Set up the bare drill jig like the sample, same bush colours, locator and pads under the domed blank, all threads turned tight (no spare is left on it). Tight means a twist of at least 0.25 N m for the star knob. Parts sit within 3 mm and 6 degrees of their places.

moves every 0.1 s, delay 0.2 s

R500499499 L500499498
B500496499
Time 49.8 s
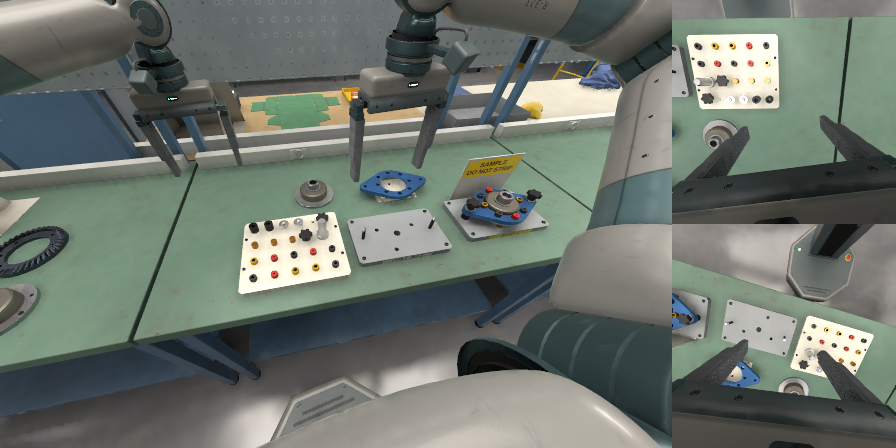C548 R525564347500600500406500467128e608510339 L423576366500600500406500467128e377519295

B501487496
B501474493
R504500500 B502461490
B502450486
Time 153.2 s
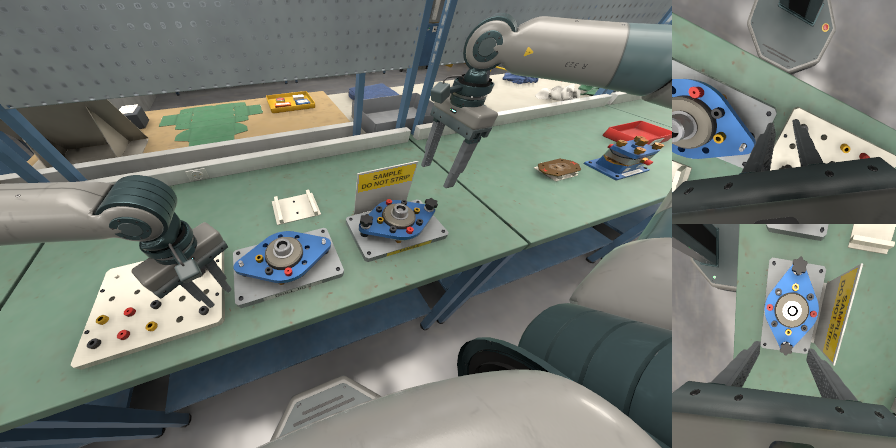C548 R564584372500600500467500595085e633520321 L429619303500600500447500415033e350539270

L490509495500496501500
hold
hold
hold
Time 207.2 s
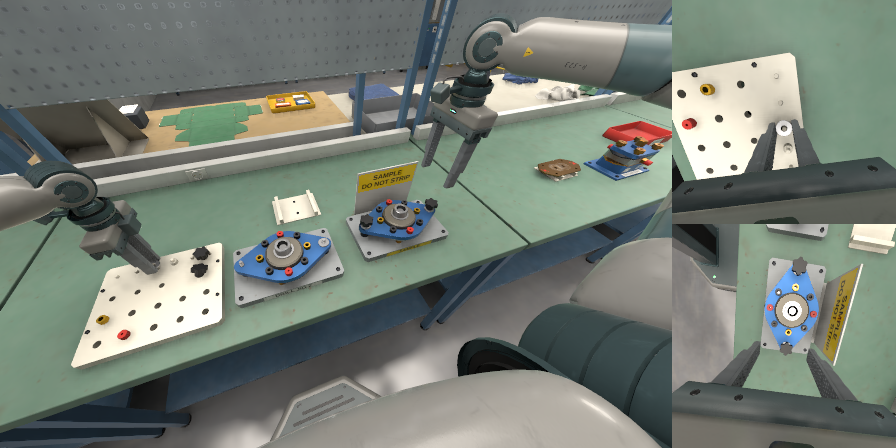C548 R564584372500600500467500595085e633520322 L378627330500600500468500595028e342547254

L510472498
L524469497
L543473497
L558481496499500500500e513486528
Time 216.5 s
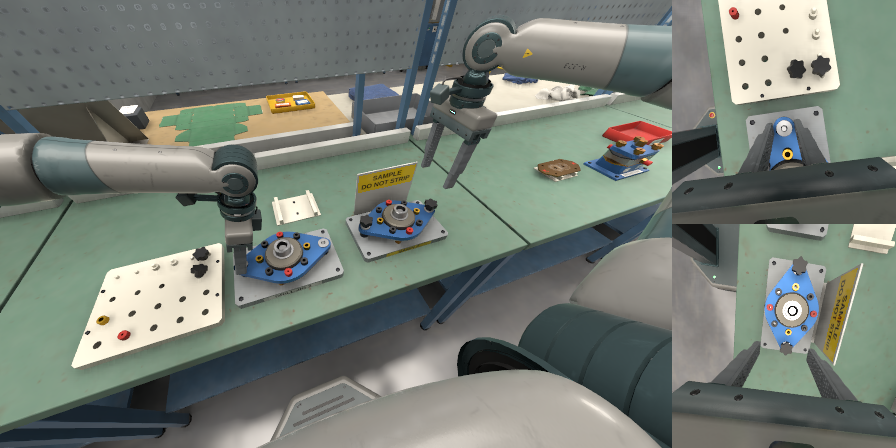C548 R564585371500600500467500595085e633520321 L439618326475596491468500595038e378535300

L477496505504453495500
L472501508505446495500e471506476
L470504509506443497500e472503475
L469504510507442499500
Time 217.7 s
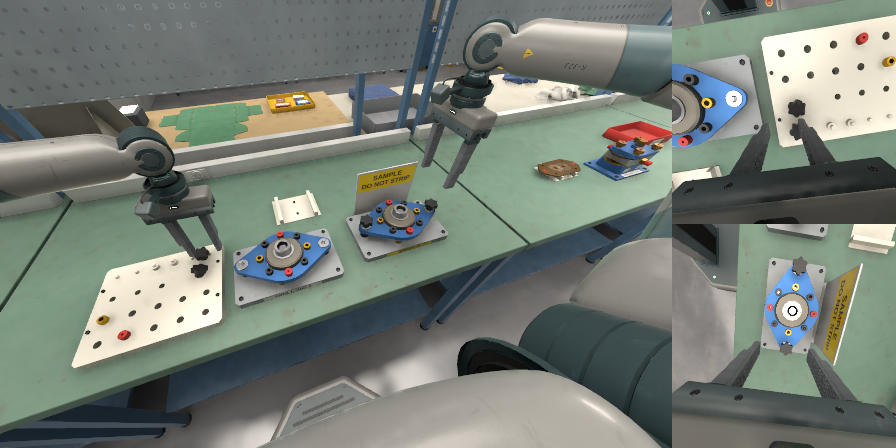C548 R564585372500600500467500595085e633520321 L413617336500600495412497453052e355536277

L490511503503482500500
L495506501
hold
hold
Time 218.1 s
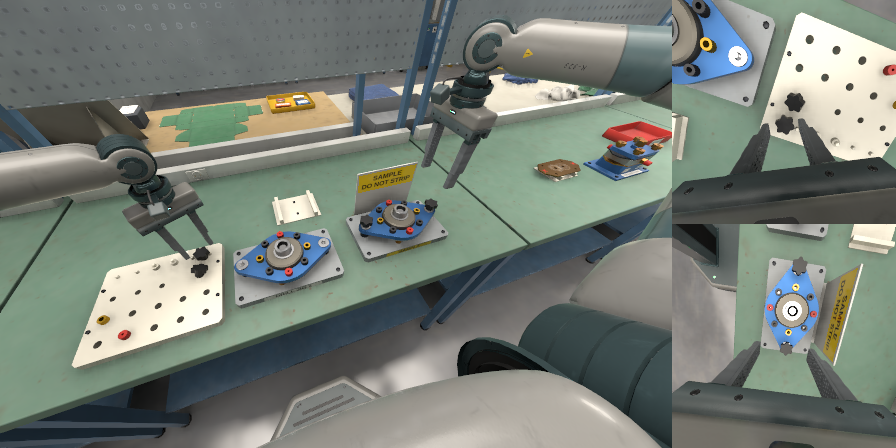C548 R564585372500600500467500595085e633520322 L407621338501600500434501425052e352539273

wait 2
L500504499500499500500
L500509499500498500500
L500514499
L499515499
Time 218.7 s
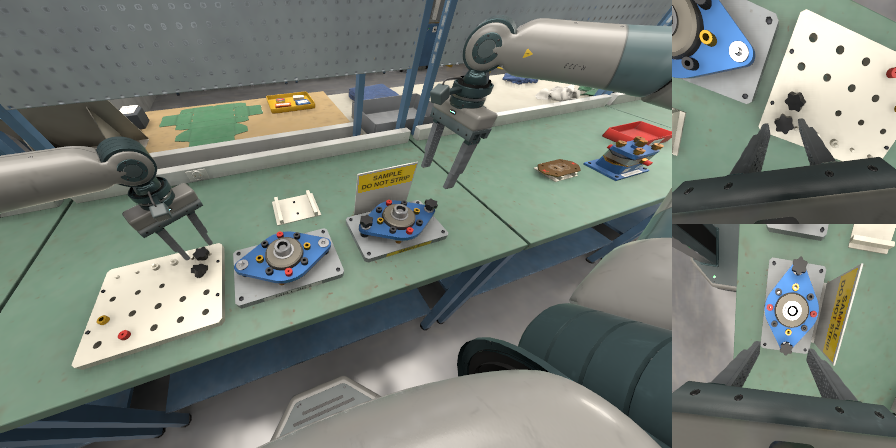C548 R564585372500600500467500595085e633520321 L407621338501600501435501424052e352539274

L499513499
L499509499
hold
hold
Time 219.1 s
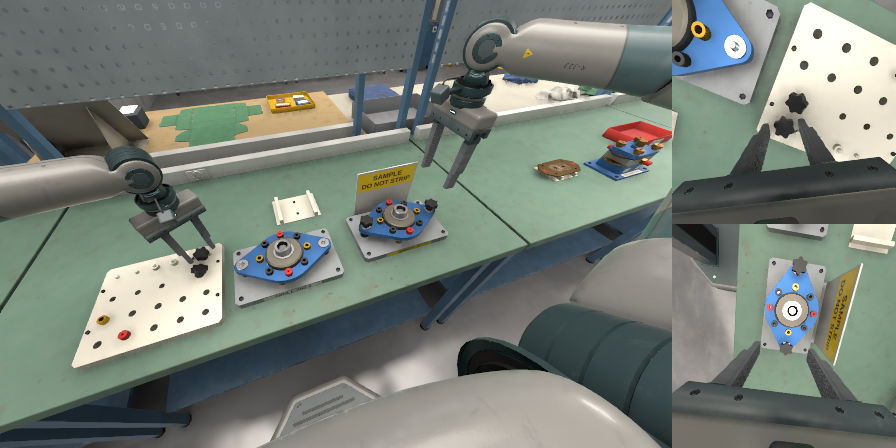C548 R564585372500600500467500595085e633520321 L407626338501600501436501423052e352542274

hold
L500499499500500500460
L500499499500500500460
L500499499500500500464
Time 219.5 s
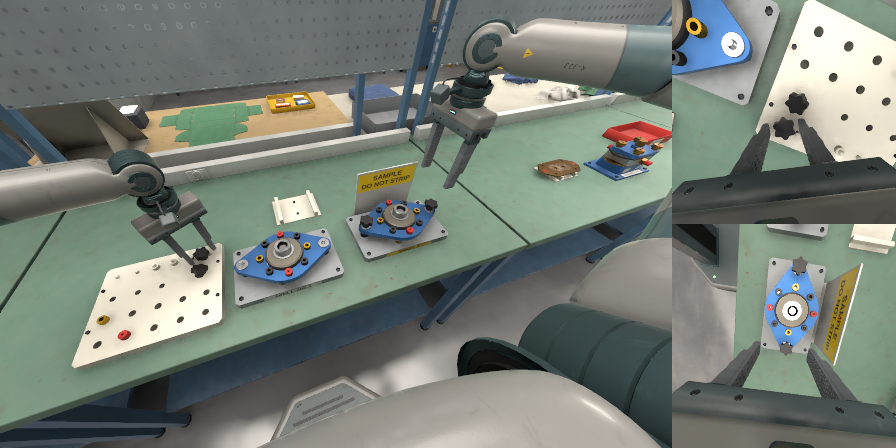C548 R564585372500600500467500595085e633520321 L407627339501600501436501423052e352542274

hold
L500493499e502494502
L500481499e502487501
L508470499500499500500
L521465499500496500500
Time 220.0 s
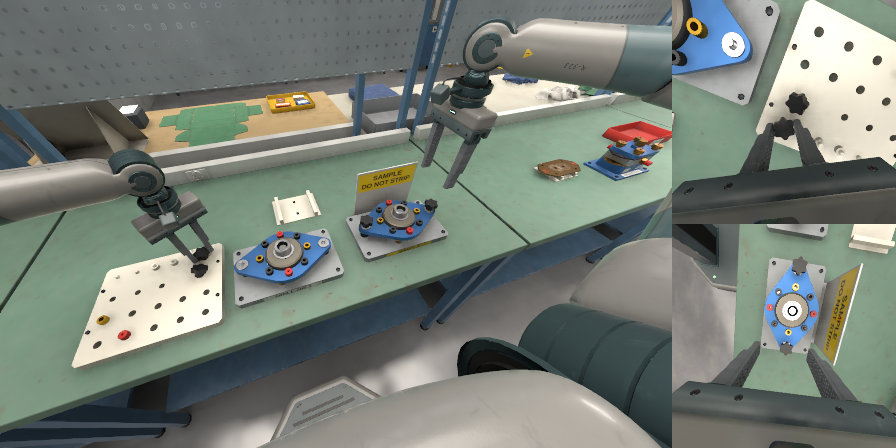C548 R564585372500600500467500595085e633520321 L407626339501600500436501423036e353541274

L539468501500494500500
L555474502500491500500
L565478503500490500500e534485538
L570481503500489500500e540484541
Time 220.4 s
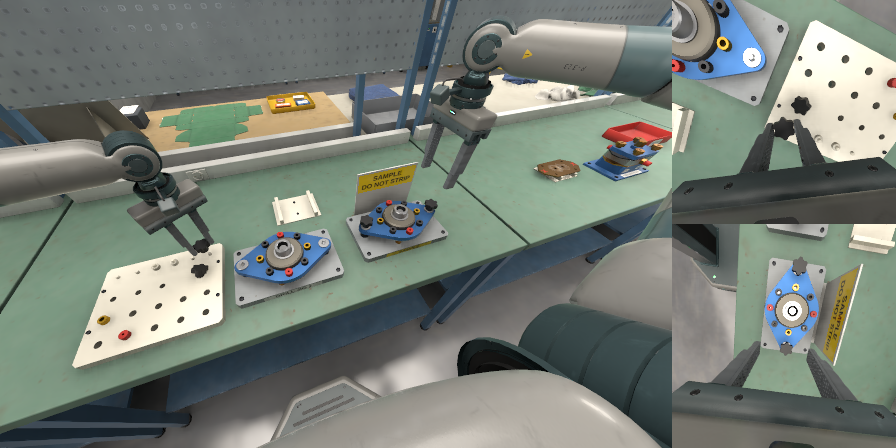C548 R564585372500600500467500595085e633521322 L412617339501600501439501421036e355536277

L570482503500488500500e543483540
L571482502500488499500e546484539
L570483502500488499500
L571486502500489499500
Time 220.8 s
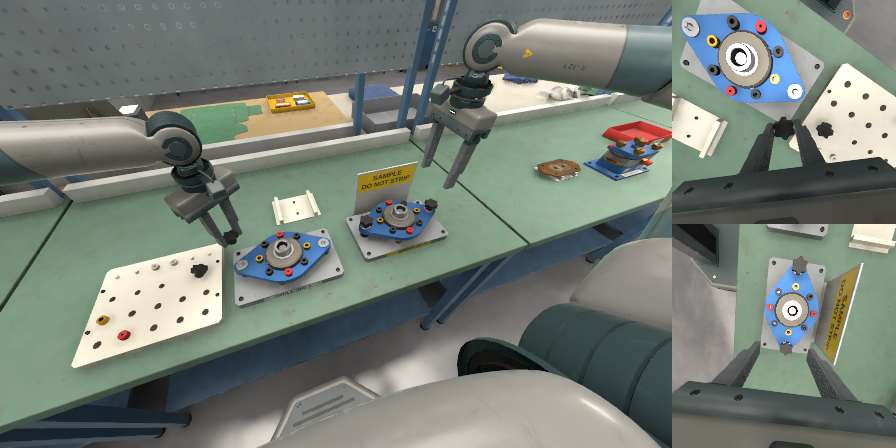C548 R564585372500600500467500595085e633520321 L437609341500600501451500413036e371528293

L571491503500488499500
L572496503500488499500
L572501503500488499500e561497532
L572506502501489500500
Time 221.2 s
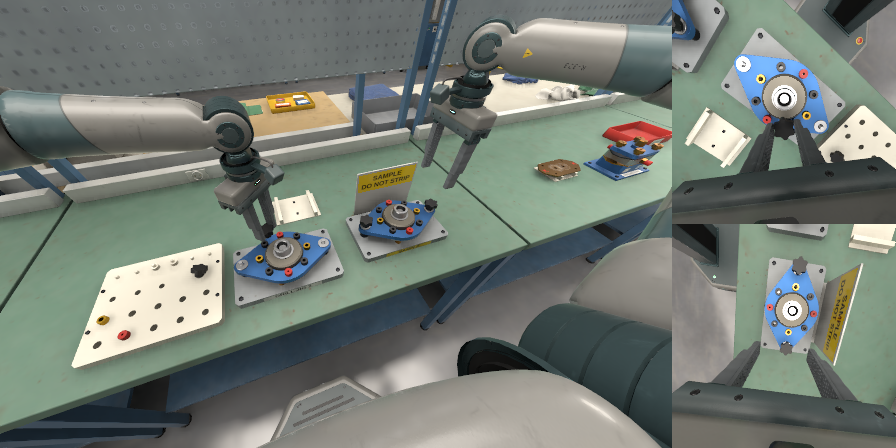C548 R564585371500600500467500595085e633520321 L458606342500600500461500408036e384526302

L563510502501490500500
L550515501501492499500
L531515501501494499500
L515510500
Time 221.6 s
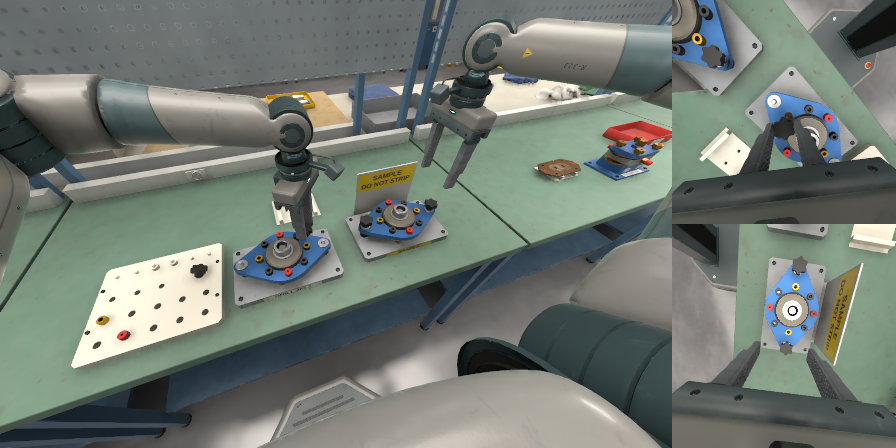C548 R564585371500600500467500595085e632520321 L484608343499600500476500403036e408525314

hold
hold
hold
hold
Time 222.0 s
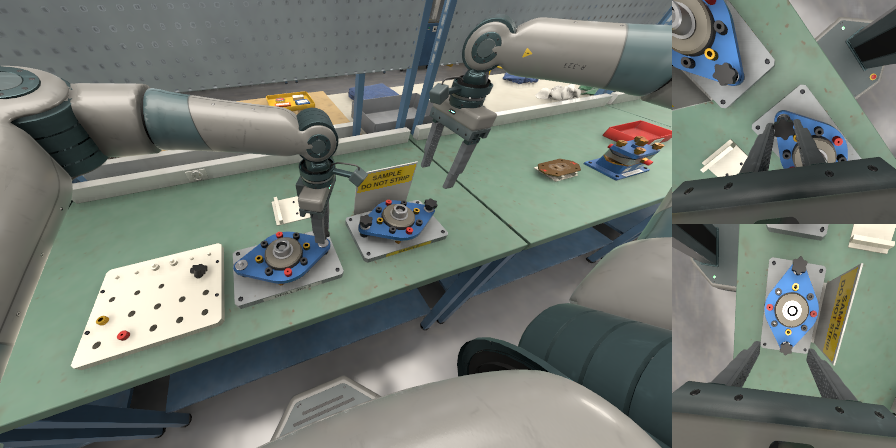C548 R563585371500600500467500595085e632520321 L490611344500600501480501402036e411527315

L499503500
L499506500
L499509500499500500500
L500508499
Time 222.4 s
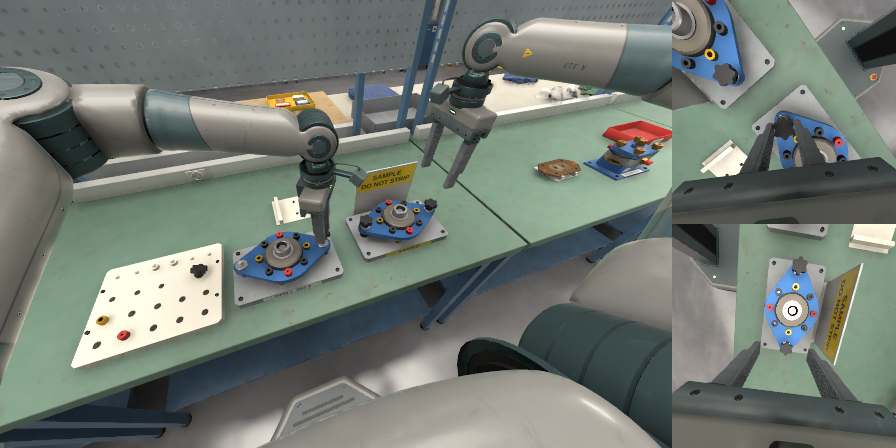C548 R564585371500600500467500595085e632520321 L490612344500600501479501402036e411527315

L500507499
L499505499
hold
hold
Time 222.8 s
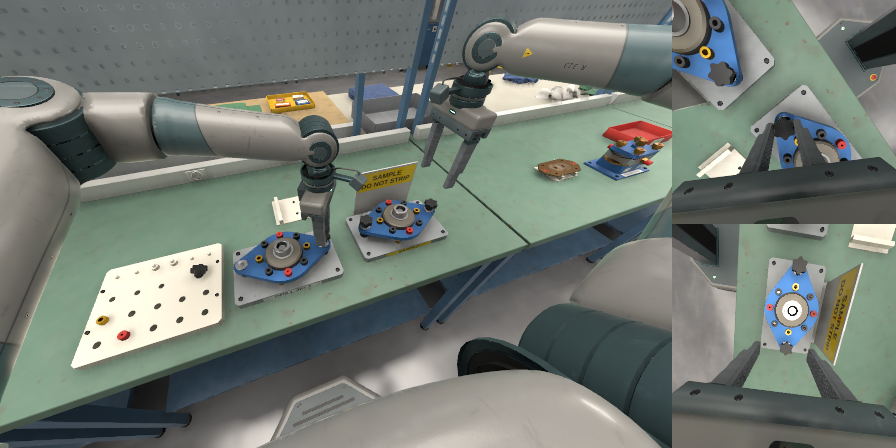C548 R564585371500600500467500595085e632520321 L490615344500600500479500402036e412530316

L499500499
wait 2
L499500499501523500500
L499500499501547500500e499507501
L499500499501566500500
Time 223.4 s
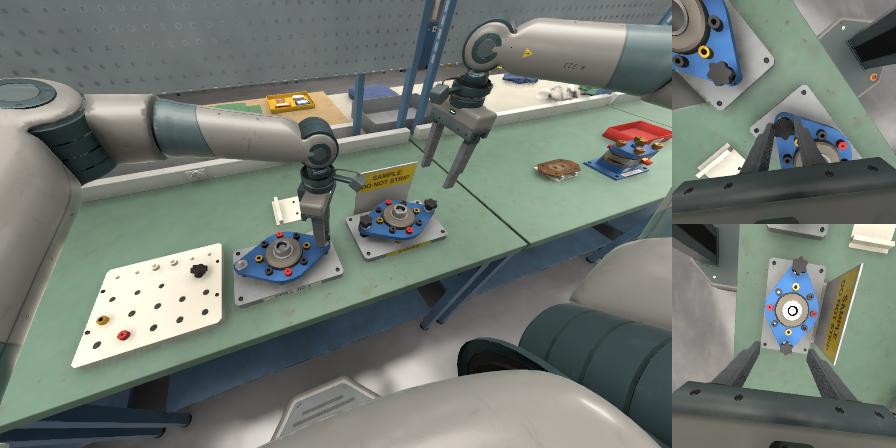C548 R563585371500600500467500595085e632520322 L490615344500600500479500402036e411530316

L499500499501571500500
L499500499501572500500e500512502
L499500499501572500500
L499500499501573500500e499509501
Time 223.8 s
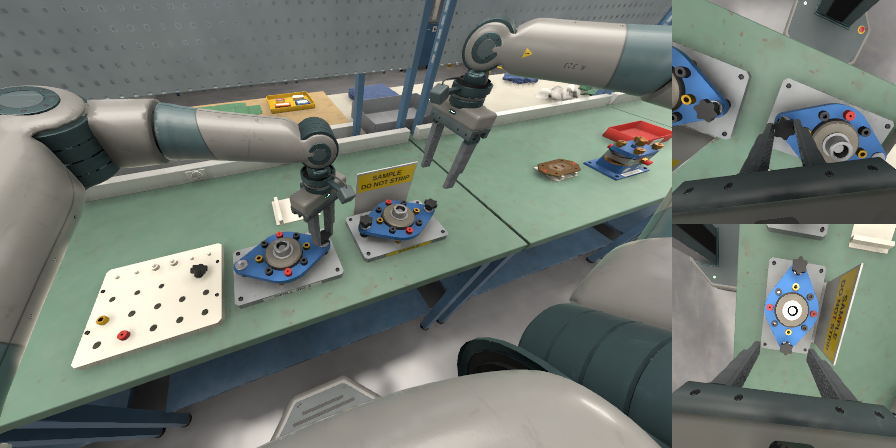C548 R563585371500600500467500595085e632520321 L490615344500600500427500431036e411532316

L499500499501573500500
L499500499501573500500
L499500499501572500500e499509501
L499500499501572500500
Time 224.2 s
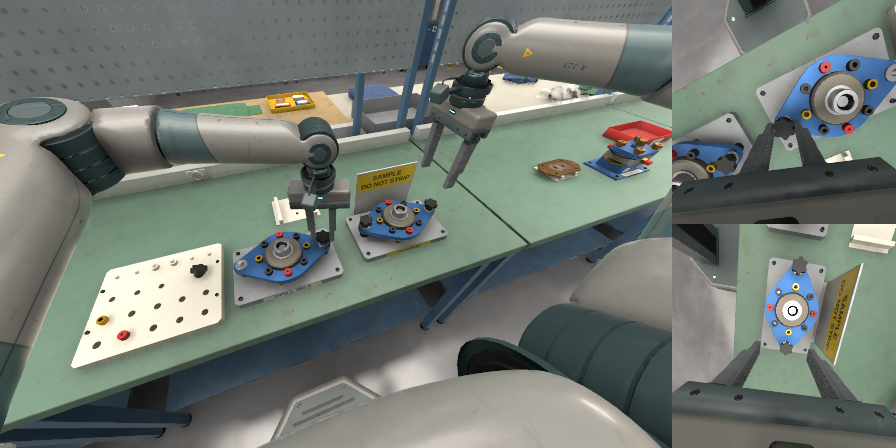C548 R563585371500600500467500595085e632520321 L490615344500600500400500508036e410535317

L499500499501572500500
L499500499501572499500e500508501
L499500499501572499500
L499500499501572499500
